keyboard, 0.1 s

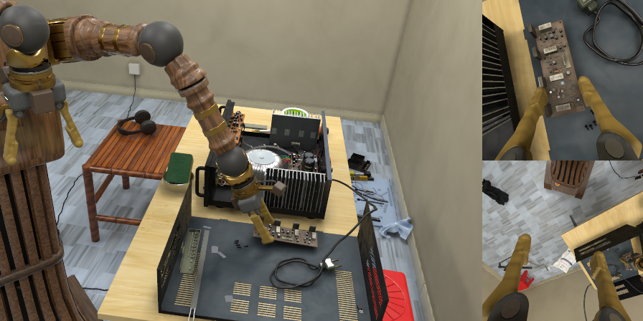R -320 421 707, 0 100 0, 78 0 62, 100. L 114 725 889, 47 88 -5, -11 0 -99, 53. Camera 760, 3 51 86, 100 -7 0

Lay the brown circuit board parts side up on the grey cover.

L> a1 f4 x5
